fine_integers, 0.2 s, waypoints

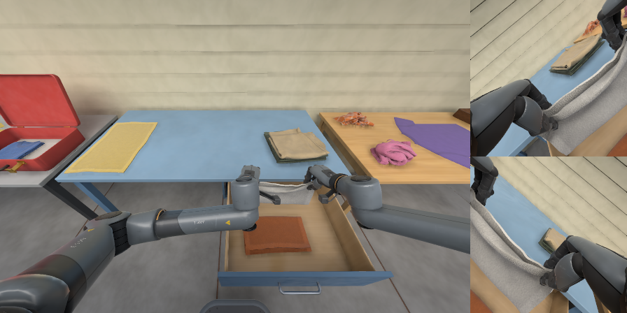R 519 -293 910, 25 5 -97, 95 17 26, 4, tips 16 31 125, 24 50 125, 6 53 126, -13 48 121. L 519 -71 909, 26 -5 -96, -95 17 -27, 5, tips 17 -29 125, 24 -51 125, 6 -51 125, -13 -47 121. Base. Head 0 43. Camera 133 -1 1418, 73 0 -68, 0 -100 0
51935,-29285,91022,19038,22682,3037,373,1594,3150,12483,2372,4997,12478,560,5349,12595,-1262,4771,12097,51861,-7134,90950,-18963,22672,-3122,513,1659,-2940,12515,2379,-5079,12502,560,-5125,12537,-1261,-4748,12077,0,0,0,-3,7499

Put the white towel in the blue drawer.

51702,-30191,83722,19375,23111,2201,0,2027,6668,11053,2186,3255,11725,560,4142,11989,-1217,4786,12134,51784,-8039,83649,-19312,23132,-2466,0,2063,-6599,11070,2180,-3191,11607,560,-4236,11994,-1310,-4707,12062,102,-1,-2,-6,7501
